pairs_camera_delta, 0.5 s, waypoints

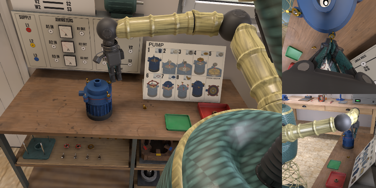R -117 -77 942, 5 75 66, -36 -60 71, 3. Base. Camera 693, 7 -78 -62

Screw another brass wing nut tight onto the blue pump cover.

position x=+1 y=+2 z=-4 rotation rx=-0.8 ry=+5.2 rz=+4.0 grip=-3 | base forward=+0 left=+0 turn_left=+0.0
